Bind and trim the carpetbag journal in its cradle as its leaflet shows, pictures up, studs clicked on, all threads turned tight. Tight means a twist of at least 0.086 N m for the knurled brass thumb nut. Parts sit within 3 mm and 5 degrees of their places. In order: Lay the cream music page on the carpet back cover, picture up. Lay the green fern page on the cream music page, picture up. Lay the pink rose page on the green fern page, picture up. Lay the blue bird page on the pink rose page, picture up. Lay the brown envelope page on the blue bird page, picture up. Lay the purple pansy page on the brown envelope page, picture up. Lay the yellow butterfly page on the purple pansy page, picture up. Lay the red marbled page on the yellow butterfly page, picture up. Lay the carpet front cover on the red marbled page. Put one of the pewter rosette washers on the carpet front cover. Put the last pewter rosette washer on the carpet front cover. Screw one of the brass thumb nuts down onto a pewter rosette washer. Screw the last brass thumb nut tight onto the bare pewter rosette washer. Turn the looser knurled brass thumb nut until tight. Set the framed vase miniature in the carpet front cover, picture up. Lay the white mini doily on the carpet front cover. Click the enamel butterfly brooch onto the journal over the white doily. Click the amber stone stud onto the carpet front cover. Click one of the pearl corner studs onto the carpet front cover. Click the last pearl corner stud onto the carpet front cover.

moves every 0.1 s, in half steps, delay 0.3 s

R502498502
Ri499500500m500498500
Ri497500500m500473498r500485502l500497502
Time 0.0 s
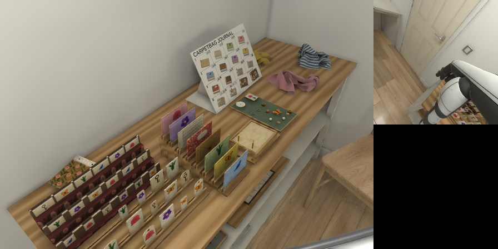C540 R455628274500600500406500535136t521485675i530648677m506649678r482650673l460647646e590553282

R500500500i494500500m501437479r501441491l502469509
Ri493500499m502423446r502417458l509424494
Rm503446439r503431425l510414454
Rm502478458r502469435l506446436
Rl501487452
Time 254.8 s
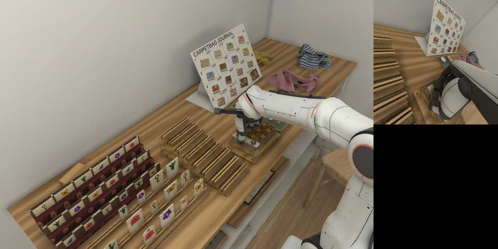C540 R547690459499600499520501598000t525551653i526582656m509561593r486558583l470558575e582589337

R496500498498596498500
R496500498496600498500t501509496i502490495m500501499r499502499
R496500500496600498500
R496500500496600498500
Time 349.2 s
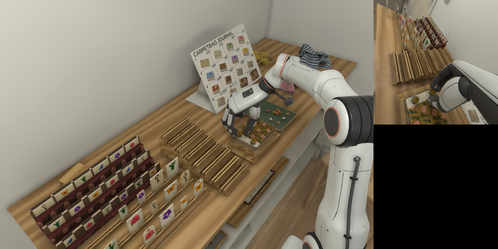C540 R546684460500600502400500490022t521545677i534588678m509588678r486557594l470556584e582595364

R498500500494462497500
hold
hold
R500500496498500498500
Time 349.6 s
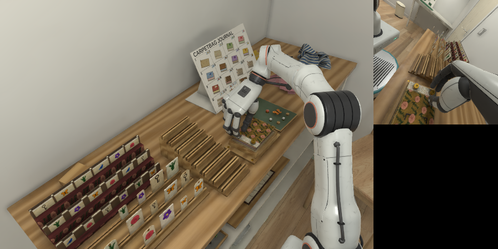C540 R546684461498600501421500439022t521545677i534588678m509588678r486557594l470556584e579603382

hold
hold
hold
R502502498
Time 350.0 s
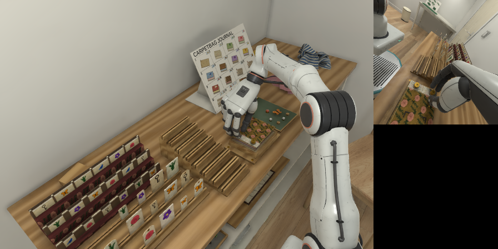C540 R546684461500600500423500436022t521545677i534588678m509588678r486557594l470556584e578605384

R502504496
R502506496
R500504498
hold
hold
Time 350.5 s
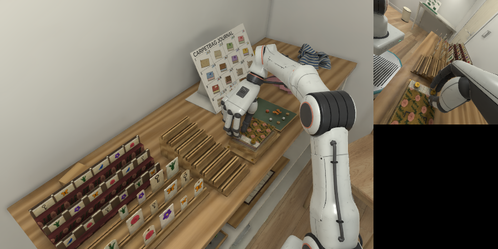C540 R546685460500600500423500436022t521545677i534588678m509588678r486557594l470556584e578605384

R500500498t500502500i500498500m500498500
R500498498t500504500i500496500m500496500
Ri500496500m500496500
Rt500504500i500495500m500496500
R500498498500502502500t500504500i500495500m500496500
R500498498500506502500t500504500i500495500m500496500
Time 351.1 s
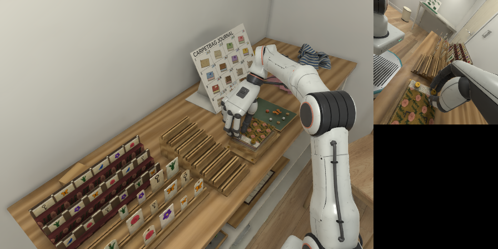C540 R546685460500600500423500436018t522547677i534586678m509586678r486557594l470556584e578605384

R500498496500516500500t500504500i499495500m500495500
R502498496500530500500t500501500i499499500m500499500
R502500496500546500500t501513495i498494497m500495497r500500498l500500499
R504500498502558500500t503527490i497489495m499489494r500500496l500500496
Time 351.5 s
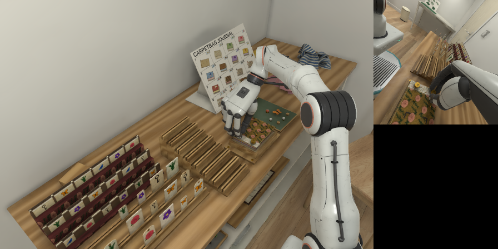C540 R546685460499600500422499438009t522551677i534581678m509581678r486557594l470556584e578605384

R502498496502552500500t505534485i497484493m499483491r500500496l501501496
R502498498502538500500r500500496l501501496
R502498498502520500500m498480490r500500496l501501497
Rt508531487i497487495r500500496l501501497
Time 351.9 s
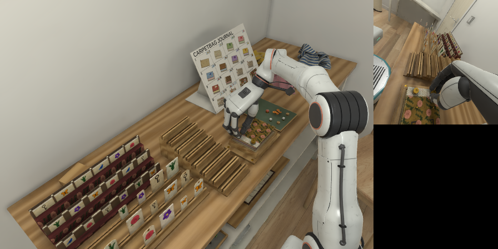C540 R546685460500600499406500466005t520554676i533578677m509582678r486557592l470556583e581600376

Rm498478489r500501496l500501497
Ri497490496r500501496l500501497
Rt507523492i497492497m501485493
Rt502508498i499497499m500495498r500500501l501500501
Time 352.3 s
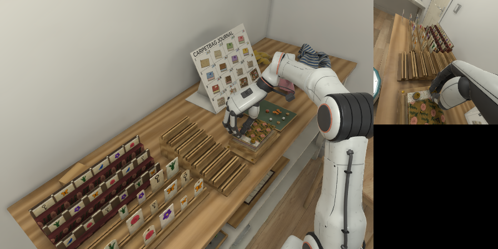C540 R547685460499600499401499483001t517556675i534575676m507582678r486557587l470557578e582597371

Rt500499500i500500499m499500500r500499503
Rt500499500i500501500m499501500
Rt500499500i500502500m500502500
Rt500499499i500502500m500503500
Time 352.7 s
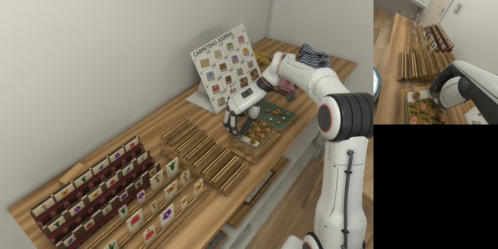C540 R547685460499600499402499483002t518556675i534576677m508582678r486558584l470558575e582597371

Rt501495500i500506500m500506500r500500501l500499502
Rt503492500i500509500m501504499r500500503
Rt503493501i500510501r499501505l500499502
Ri500505501m502500500r499501505l500499502
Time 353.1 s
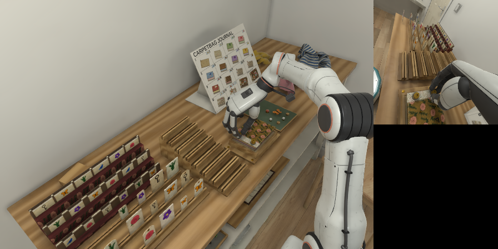C540 R547685460500600499402500483007t517553675i534579677m507584678r486557586l470558577e582597371

Rt501499501i500501501r500500503l500500502
Rr500500503l500500502
Rl500500502
Rl500500502
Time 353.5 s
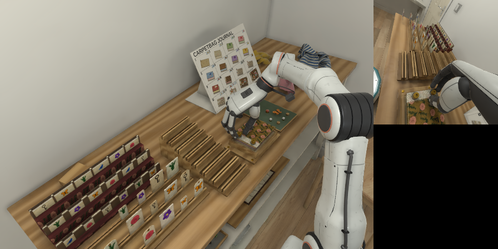C540 R547685460500600499401500483021t520546676i534589678m508588678r486557591l470556580e582597371

Rt501500500l501500502
R500496498
R500488498l501499501
R500476498l500499501
R500472498
R500474498
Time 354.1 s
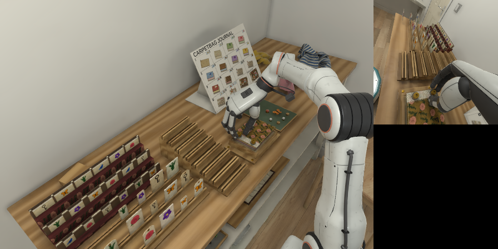C540 R547685460500600499401500483021t521545677i534588678m509588678r486557594l470556583e582597371

R500482500
hold
hold
hold
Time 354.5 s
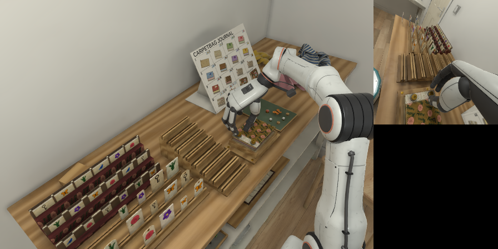C540 R547680460500600500401500483021t521545677i534588678m509588678r486557594l469555584e582597369

hold
Rt499493501i499509502m500495496
Rt499475504i497528505m498480479
Rt499455502i492546501m499475454
Rt501451498i489547496m500484443
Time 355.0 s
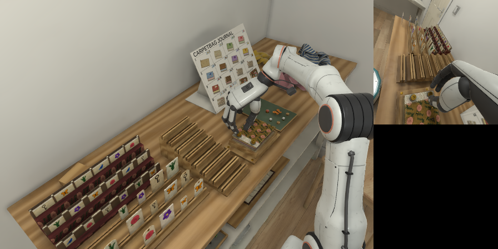C540 R547679460500600499401500483021t521545677i534588678m509588678r486557594l469555584e582597370

Rt501464495i492531494m502495458
Ri495514496m501499480
Rm501498491
Rm500500494
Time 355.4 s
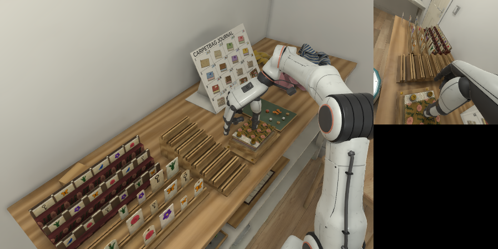C540 R547679460500600499401500483075t520502679i526635680m508562630r486557594l469555584e582597370

hold
Rm500501498
hold
hold
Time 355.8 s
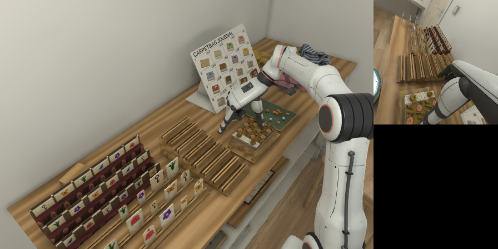C540 R547679460500600499401500483098t521485675i522647677m509561607r486557594l469555584e582597370

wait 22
R502500504500506498500t500507501i500497501
R503500514498514496500t500513501i500492501
R505500527495522491500t500515501i500488501
R510502537493532487500t500513500i500490500
R512502547493540485500t500512500i500494499
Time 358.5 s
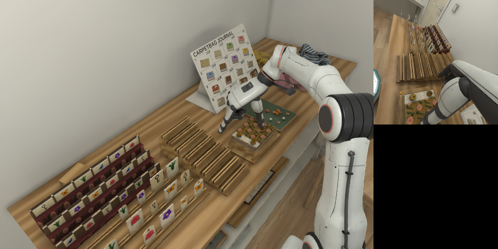C540 R547679461501600499401501486093t521489676i522645677m509562606r486557594l469555584e582597370

R513502553494546483500t500513500i500493499
R515504556496548484500t500513500i500489500
R517506558498550484500t500511500i500489500
R517504558500550484500t500509496i500488500
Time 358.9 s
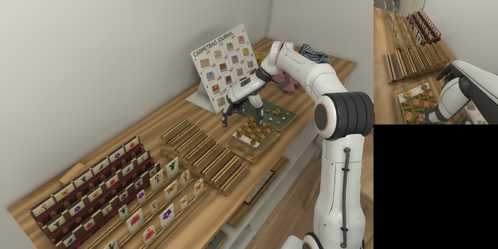C540 R549680470509599491401510512069t521507677i522632678m509562606r486557594l469555584e581599374

R515504556499550486500t500509490i500489496
R517506556501550488500t501509484i500489490
R517506556503550488500i501488481
R517506554503550488500t501504491i502490483
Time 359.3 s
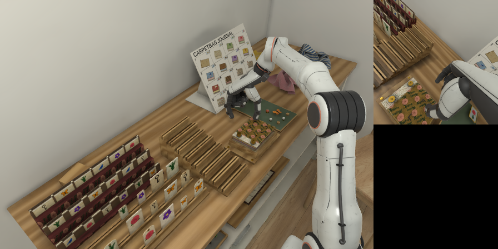C540 R553682482516597481415523546047t521521674i522617678m509562606r486557594l469555584e580602380

R517508552505550488500t501505493i501497491
R517508552507550489500i501498497
R517508552507550491500t500502497i500499499
R519508552509550491500t500500499
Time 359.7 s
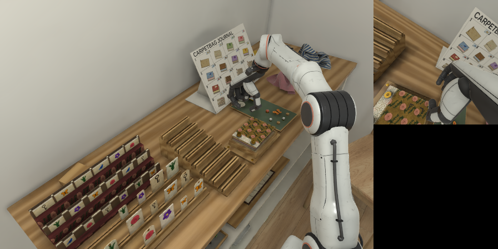C540 R557684494515595474441530575030t523530659i523601658m509562606r486557594l469555584e579606385

R519510550509550491500
R519508548511550491500
R519510548513550493500
R520510546515550493500
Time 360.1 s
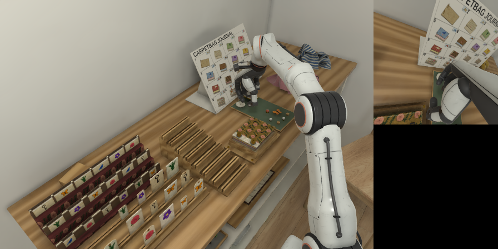C540 R561686505511595472476530592027t523533654i523600656m509562606r486557594l469555584e577610391

R520512546515548493500
R520512546516548496500
R520514544518550496500
R520514542520550496500
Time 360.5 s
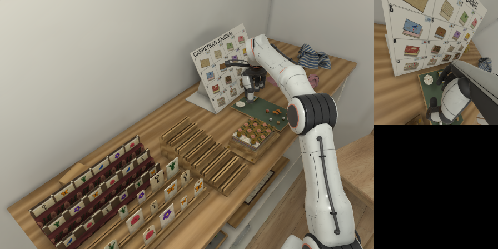C540 R565689516505597476514523596027t523533654i523600656m509562606r486557594l469555584e575615396

R518516540520548496500
R517514536518542496500
R515514530516536496500
R512510519512526497500
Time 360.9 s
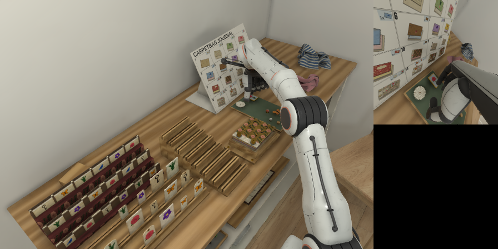C540 R569693527499599488549511587027t523533654i523600656m509562606r486557594l469555584e573620400

R507506513508516497500
R502500504504508498500
R500500500502502498500
hold
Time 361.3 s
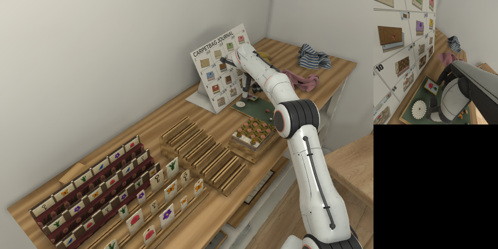C540 R572696534499600498569502573027t523533654i523600656m509562606r486557594l469555584e571626405

hold
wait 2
R500496496
hold
hold
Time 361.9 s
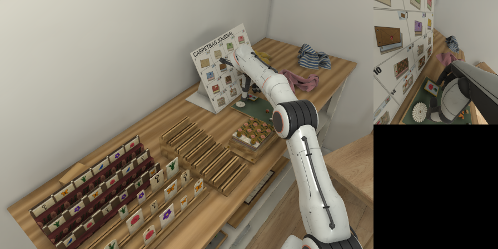C540 R572696534500600500570500571027t523533654i523600656m509562606r486557594l469555584e570627405

hold
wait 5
R504502502
R507508509
R509514515
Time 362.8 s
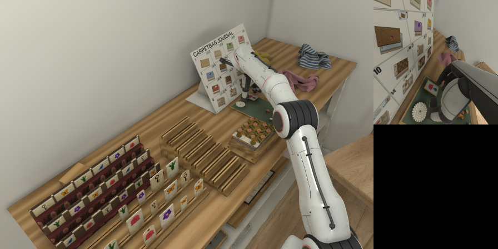C540 R572696534500600500570500571027t523533654i523600656m509562606r486557594l469555584e570627405

R508516517
R507518511
R504516502
R502510498
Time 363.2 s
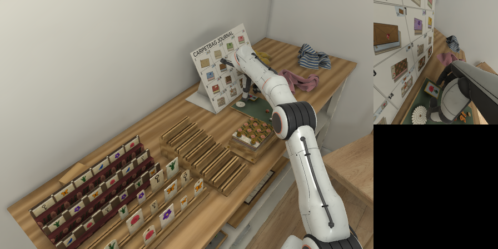C540 R573699537500600499570500571027t523533654i523600656m509562606r486557594l469555584e570629407

R500504498
hold
hold
R500498498
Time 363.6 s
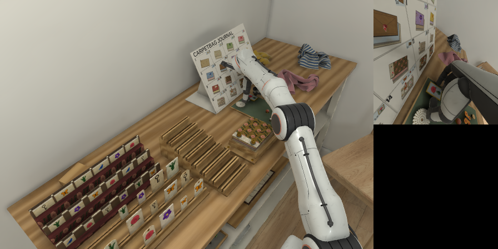C540 R574702538500600499570500571027t523533654i523600656m509562606r486557594l469555584e571632409

hold
Rt500504500i500497500
Rt501507500i501495500
Ri501495500
Ri501495500
Rt500497500i500499500
Rt500499499i500498499m500500498r500500498l501500499
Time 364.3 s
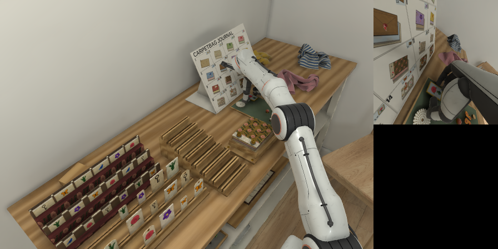C540 R574703538500600500570500571022t524536654i524597656m509562606r486557594l469555584e571632409

Rt500501499i500497498m500499495r500500496l501501496
R500492498t500504499i500496498r500500496
R500486498m500500495r500500496l501501496
R500480496i500497500m500500495r500500496l501501497
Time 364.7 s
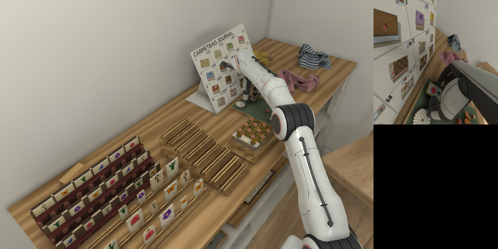C540 R574702538500600500570500571020t524537654i524594656m509562604r486557593l470555584e571632409

R500476496t500504499i500496499r500500496l501501497
R500478498m500500496r500501496l500501497
R500486498t501505499i501495499m500500496r500501496l500501497
R500492498
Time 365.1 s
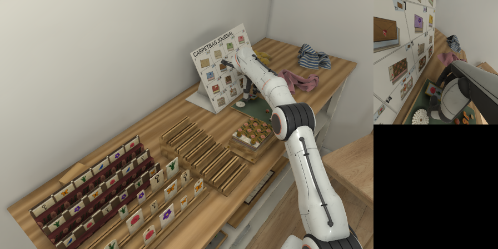C540 R574700538500600500570500571018t524538654i524593656m509561597r486557588l470557578e571632409

Rm500501496r500501496l500501497
hold
hold
R499496490t500505498m500502498r499502498l500501499
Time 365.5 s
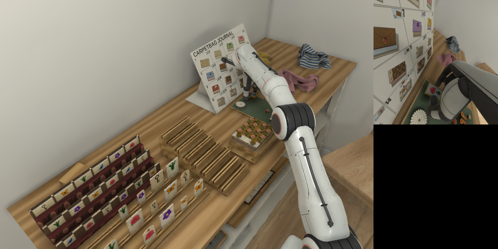C540 R574697538500600500570500571018t524538655i524593657m509561593r486558583l470558575e571632409

R500492482
R499484470
R498480460
R495476445502502502500
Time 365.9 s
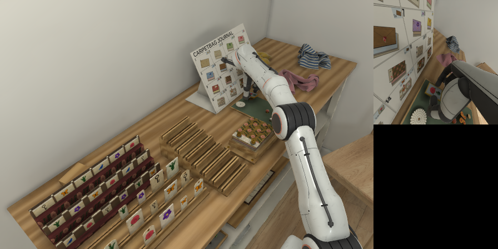C540 R574697537500600500570500571019t524538655i525593657m509564590r486560580l469559573e571631408

R496474433
R497470423
R497470421502500502500
R498472417504500502500
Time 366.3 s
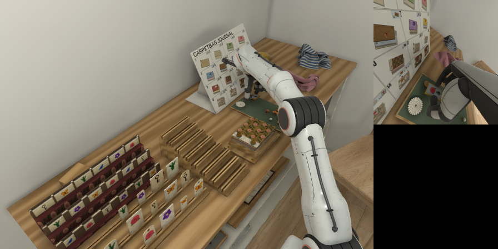C540 R573693528499600501571500571019t524538655i525593657m509564589r486560580l469560572e571620400

R498472411504500502500
R497472407504500502500
R499472405504498504500
R499480403504498504500
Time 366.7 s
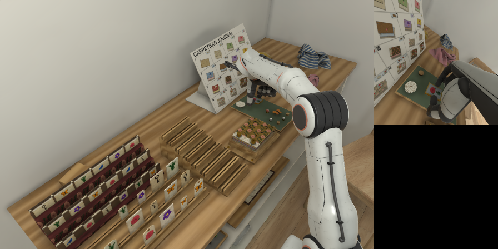C540 R573688511498600504570498571019t524538655i525593657m509564589r486560580l469560572e573605383

R500486400504498504500
R499496403504498502500
R498506411502496502500
R499514428500496504500
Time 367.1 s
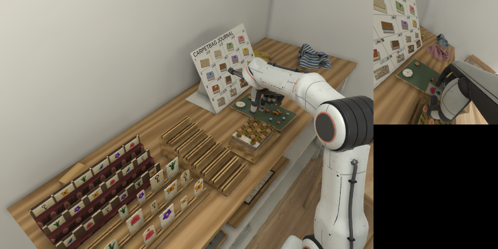C540 R572683490495599510570497572019t524538655i525593657m509564589r486560580l469560572e577594362

R500516442
R500512462
R500508480
R501504492498498500500
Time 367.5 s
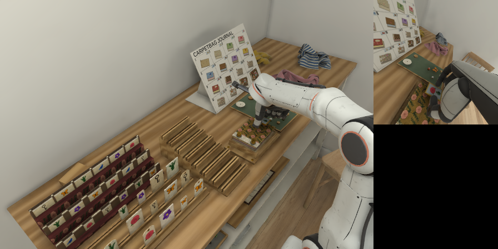C540 R571685472492599513568496573019t524538655i525593657m509564589r486560580l469560572e581590343

R500500498
hold
hold
hold
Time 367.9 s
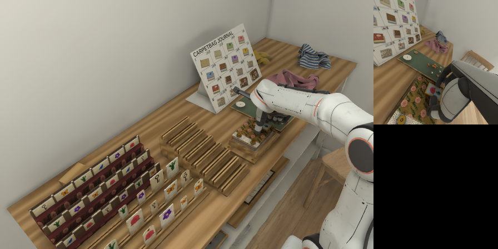C540 R571686468492599512567496574019t524538655i525593657m509564589r486560580l469560572e582589339

hold
R500500500
R500500502
hold
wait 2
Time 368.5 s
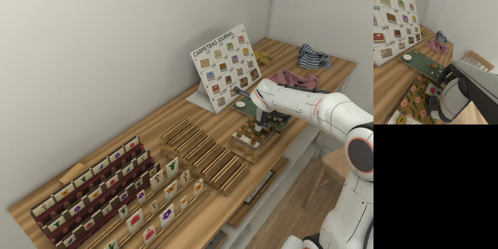C540 R571686468492599512567497574019t524538655i525593657m509564589r486560580l469560572e582589339

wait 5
R496502502
R493506505
R489510511
R485512513
R489512509
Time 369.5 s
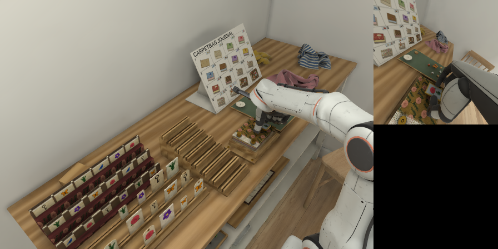C540 R571687469492599512567497574019t524538655i525593657m509564589r486560580l469560572e582589339

R496508504500502500500
R500504500
hold
R500502500
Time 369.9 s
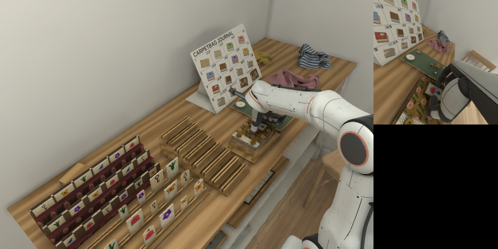C540 R568690471492599511567497574019t524538655i525593657m509564589r486560580l469560572e581590343

hold
R500500500
hold
R500500498
